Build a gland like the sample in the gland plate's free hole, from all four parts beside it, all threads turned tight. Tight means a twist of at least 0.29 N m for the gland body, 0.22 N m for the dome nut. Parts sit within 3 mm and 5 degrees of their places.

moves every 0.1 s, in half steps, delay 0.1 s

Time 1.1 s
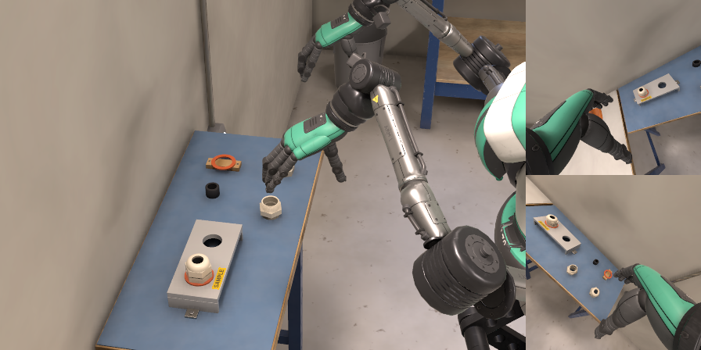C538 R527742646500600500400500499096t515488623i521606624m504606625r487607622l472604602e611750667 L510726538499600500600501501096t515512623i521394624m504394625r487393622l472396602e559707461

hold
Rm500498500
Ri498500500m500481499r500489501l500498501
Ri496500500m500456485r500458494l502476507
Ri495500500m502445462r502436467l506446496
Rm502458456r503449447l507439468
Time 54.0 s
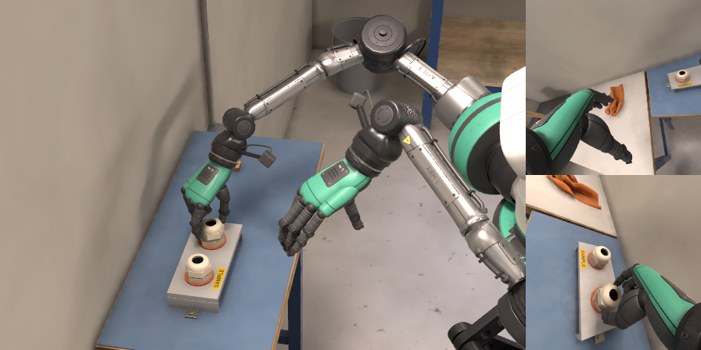C538 R463793586500600500428500430034t513513624i514580625m506545563r490543556l478542551e552720636 L515726503500600500596500529096t515512623i521394624m504394625r487393622l472396602e584707443

R542504557t501498500m500499507r500499506l501499505
R556502523m500500505
R564502492501498497500i504493501m500500504r500500504l500500503
R554500457i505494501
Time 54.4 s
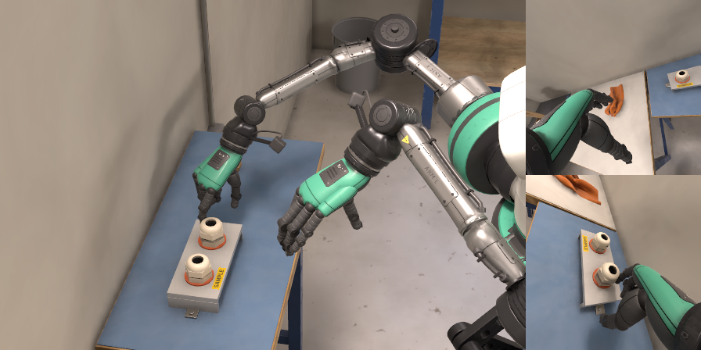C538 R470794598499600500428499431042t515508624i512587625m506543572r490541563l479540557e563725647 L515726504500600500596500529096t515512623i521394624m504394625r487393622l472396602e583707443

R533498436r500500502l500500502
R495498433
R464498447i501509500r500500501l501500501
R444500477i500510500
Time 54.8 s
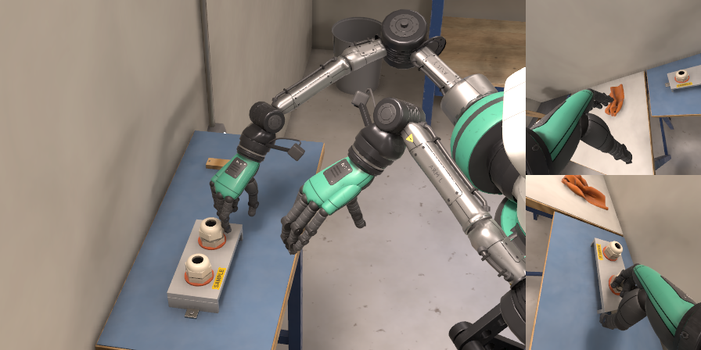C538 R475794587500600500429500430038t514509624i518579626m506544574r490541566l478540559e560721643 L516725503499600500596501529096t515512623i521394624m504394625r487393622l472396602e584707443

R438500505i500509500
R452500536i497506499
R474500553i496501500
R506498558i496497500
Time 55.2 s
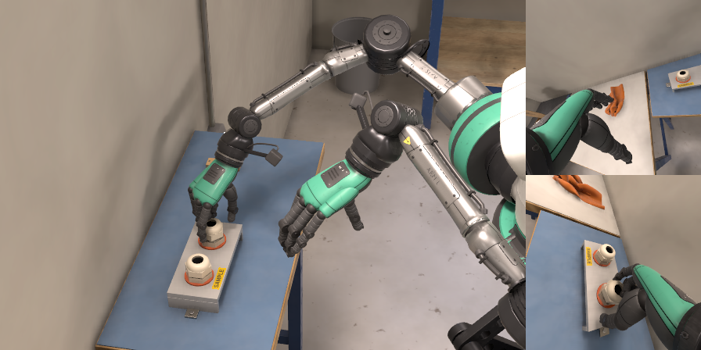C538 R465794589501600500429501429045t515508624i518594625m506544574r490540566l479539559e555723640 L515726503500600500596500529096t515512623i521394624m504394625r487393622l472396602e584707443

R532498550i498493501
R554498524i500490501e548508539
R564498492i502488501e543506533
R554498457i504490501
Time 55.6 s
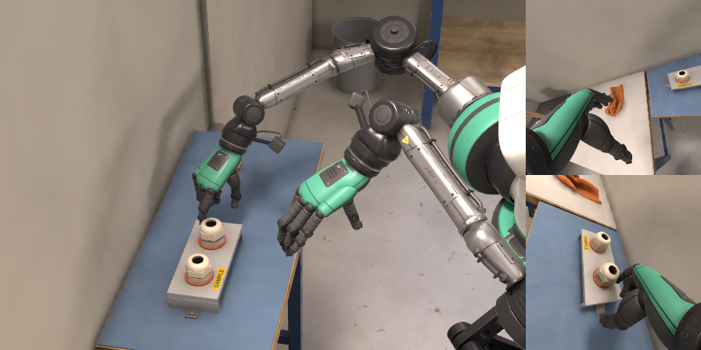C538 R470794598500600500428500431042t514508624i512587625m506544574r490540566l479539559e563725647 L515726504500600500596500529096t515512623i521394624m504394625r487393622l472396602e584707443

R533500436
R496498435i503505500
R464498447i501509500
R443500475i500511500
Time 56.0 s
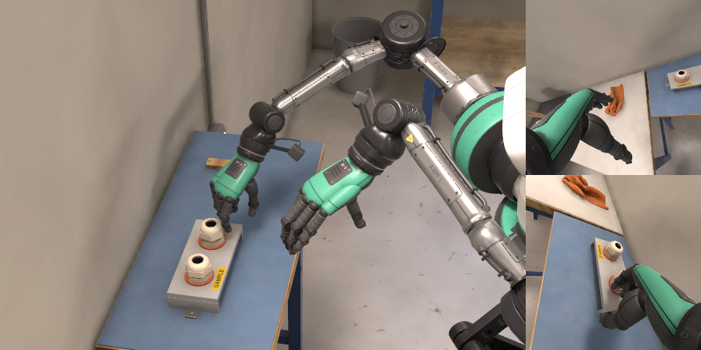C538 R475794587500600500429500430036t515508624i517576626m506544574r490540566l479539559e560721643 L516726503499600500596501529096t515512623i521394624m504394625r487393622l472396602e584707443

R438500505i499511500
R451500539i497508499
R473500556i496501499
R506498558i498497500
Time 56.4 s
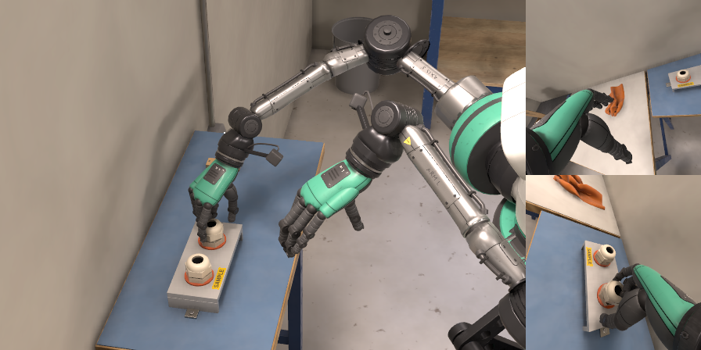C538 R465794588501600500429501429045t515509624i517593625m506544574r490540566l479539559e555723640 L515726503500600500596500529096t515512623i521394624m504394625r487393622l472396602e584707443

R532498550i498493501
R554498522i500490501
R564498492i502488501
R555500459i503490501
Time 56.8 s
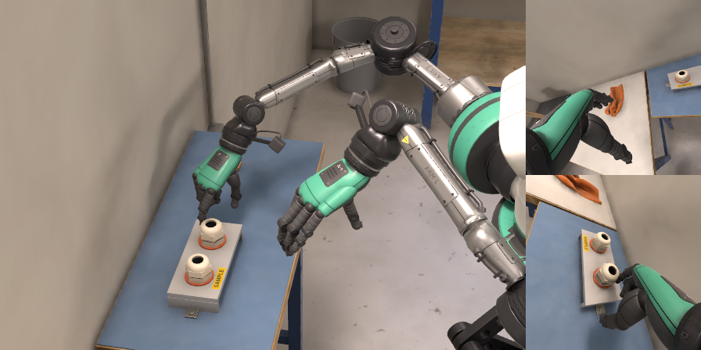C538 R469794597500600500428500431044t515508624i512591624m506544574r490540566l479539559e561726646 L515726504500600500596500529096t515512623i521394624m504394625r487393622l472396602e584707443

R533502437
R494502436i502504501
R464502447i501509500
R443502475i500512500
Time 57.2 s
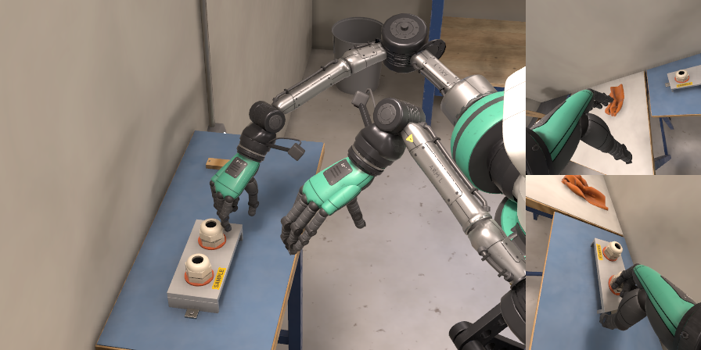C538 R476793588500600500429500430036t515508624i516574625m506544574r490540566l479539559e563725647 L516725504499600500596501529096t515512623i521394624m504394625r487393622l472396602e584707443

R438502505i499512500
R449500539i499509500
R473500556i498502500
R506500558i498497500
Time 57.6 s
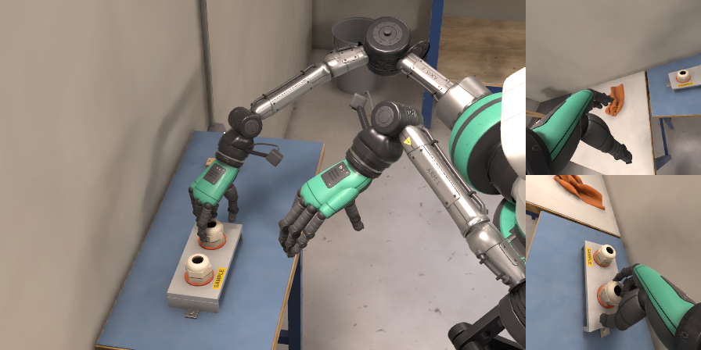C538 R465794589501600500429500429045t515509624i517593625m506544574r490540566l479539559e555724640 L515726503500600500596500529096t515512623i521394624m504394625r487393622l472396602e584707443

R534498549i497493500
R554498524i499490500
R562498493i502488501
R552500458i503491501
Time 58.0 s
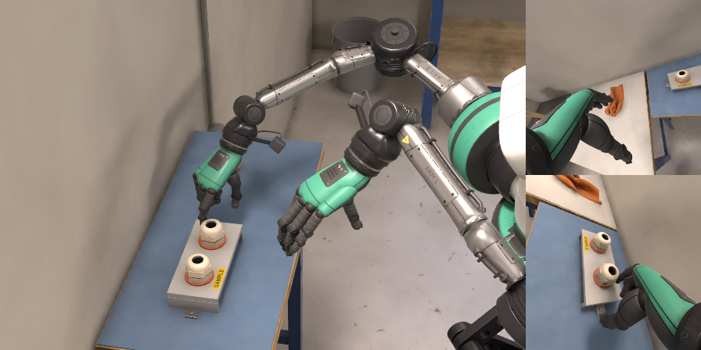C538 R469794598500600500428500430044t514508624i512591624m506544574r490540566l479539559e561727647 L515726504500600500596500529096t515512623i521394624m504394625r487393622l472396602e584707443

R532502438
R497502437i502504500
R464504447i501507500
R434504468i500510500
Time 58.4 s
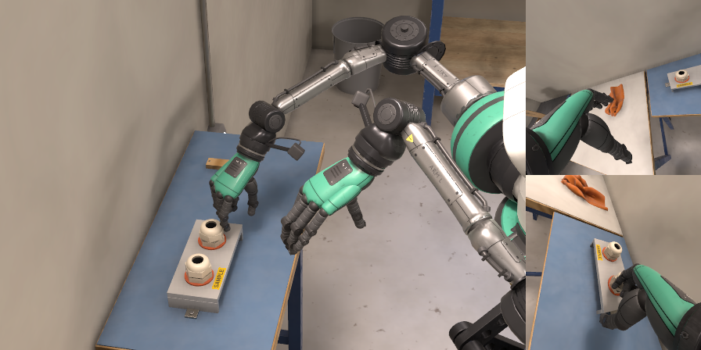C538 R475793587500600500429500430036t515508624i516576625m506544574r490540566l479539559e560724645 L516725503499600500596501529096t515512623i521394624m504394625r487393622l472396602e584707443

R419502487i499512500
R439502498i498509500
Ri498503500
Ri499499500
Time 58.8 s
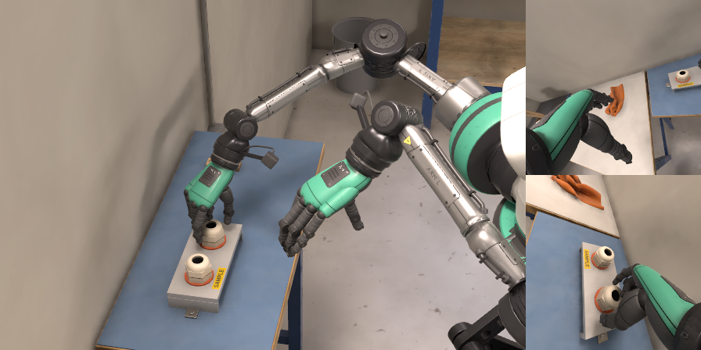C538 R464794584501600500429501429042t514509624i516587625m506544574r490540566l479539559e552723637 L515726503500600500596500529096t515512623i521394624m504394625r487393622l472396602e584707443

R502494499i499497500
hold
R497500499500514500500t501505500i500495500
R499502498500538500500i500495500e504456483
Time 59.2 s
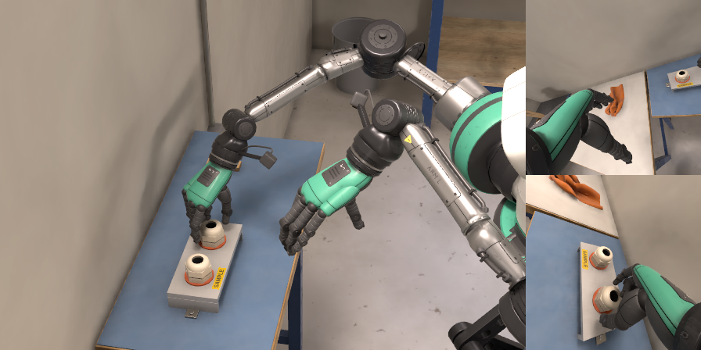C538 R463794584500600500429500430041t515508624i515586625m506544574r490540566l479539559e552722637 L516726504499600500596501529096t515512623i521394624m504394625r487393622l472396602e584707443

R501500497500558500500i500495500
R502498499502566499500t500503500i500495500
R503496501500554500500t500503500i500495500e500428444
R501498502500530500500t500503500i500495500
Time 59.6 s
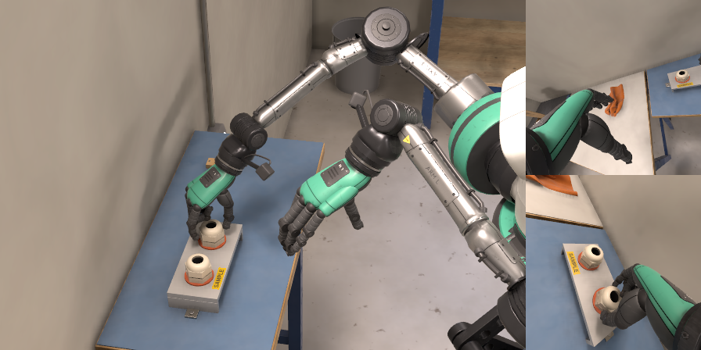C538 R463794583500600500408501461033t515514624i515579625m506544574r490540566l479539559e552707628 L516726504499600500596501529096t515512623i521394624m504394625r487393622l472396602e584707443

R500502500500526500500t500504500i500495500e496472469
R499502503501544497500t500504500i500500501
R501498502502566499500t500504500i500501500e492442413
R502498499500578500500t500508499i501490498m500500499r500500499e488470436
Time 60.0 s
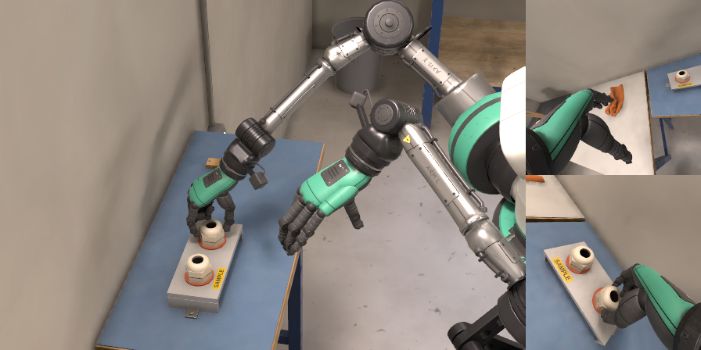C538 R463794584501600500401501486028t515517624i515577626m506544574r490540566l479539559e551699617 L515726504500600500596501529096t515512623i521394624m504394625r487393622l472396602e584707443

R501498497501584502500t502520496i503475494m500500497r500500497l500500498e483502468
R497498499500586500500t504532491i505464488e475520480
R499498498500586500500t505533490i505464488m500500497r500500497l501500497e467530481
R499498498500586500500t506535489i503465488m500500497r500500497e462538480
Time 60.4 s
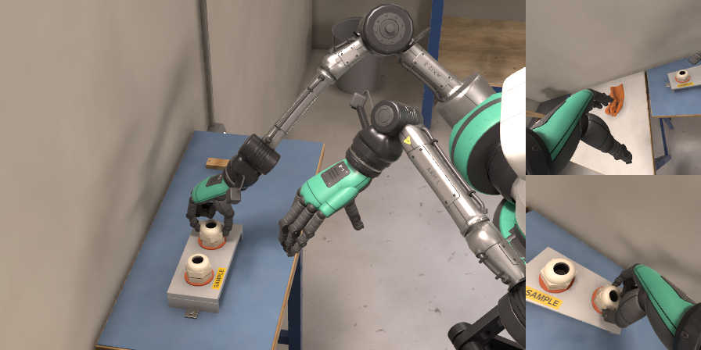C538 R463794584500600500409500542026t513518624i519574625m506544571r490540563l479539558e547701611 L515726504500600500596500529096t515512623i521394624m504394625r487393622l472396602e584707443

R499498496500586500500t509536489m500500497r500500497l501500498e460546479
R498498494500586500500t513536488i492468487m500500497r500500497l500500498e456556476
R496496495500586500500t518535489i490468487m500500497r500500497l500500498e456564476
R496496495498586501500t521535489i489468486m500500497l500500498e456572474
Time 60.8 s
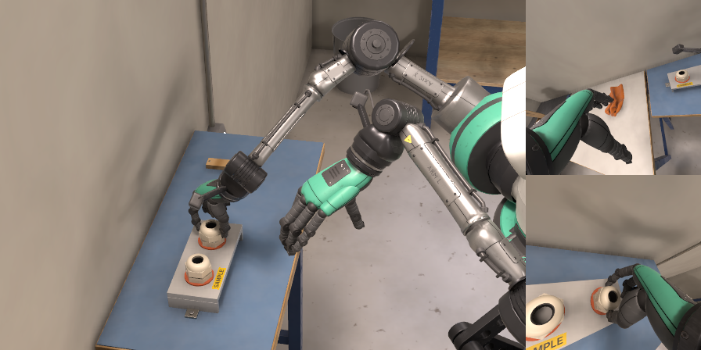C538 R464794584500600500448500585021t504520623i531569625m506544568r490540560l479539555e539711607 L516726504499600500596501529096t515512623i521394624m504394625r487393622l472396602e584707443

R497496497498578501500t523536488m500500497r500501497l500501498e462574480
R499496498497550499500t522537487i500467487m500500497l500501498
hold
R500498500500490500500t524537487i498466487m500501498r499501499l500501499e503492503
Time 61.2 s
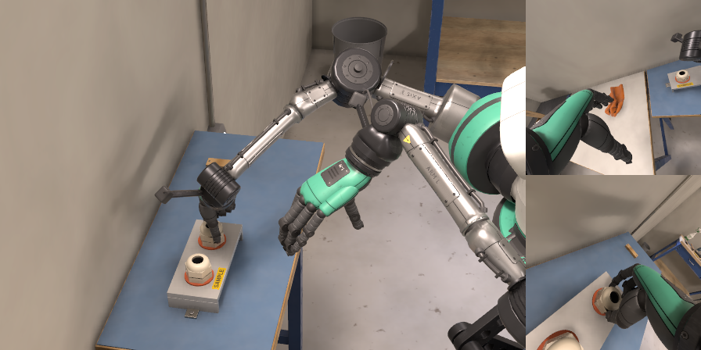C538 R464794584500600500487500599024t507519624i524572626m506544564r491541557l479540552e534720604 L515726504499600500596501529096t515512623i521394624m504394625r487393622l472396602e584707443

Ri496465486l500501499e505486502
R496498500500494500500
Ri502467488r500502499
Ri505470490
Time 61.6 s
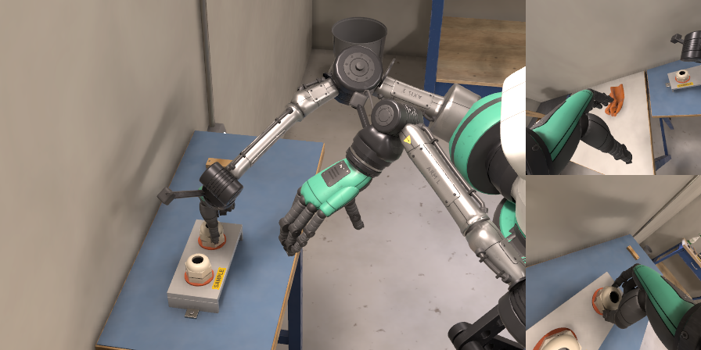C538 R463794584499600501480499598027t512517624i514573625m506545563r490542556l478541551e535718605 L515726504499600500596501529096t515512623i521394624m504394625r487393622l472396602e584707443

R500498500500500500500 L502498499
Rt518538487i504468489
hold
hold
